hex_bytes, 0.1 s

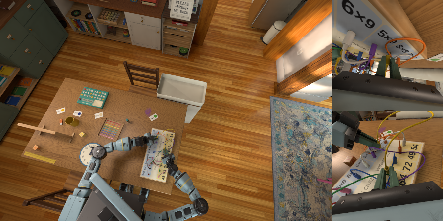R 34 1340 99, -32 52 80, 93 0 37, 11. L -46 1343 217, 66 70 28, -39 0 92, 12. Base. Camera 1417, 3 94 34, 100 -4 0

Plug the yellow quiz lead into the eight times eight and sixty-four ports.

7F77FC80A800800800FFF8257FF81E800800800FFF800800800
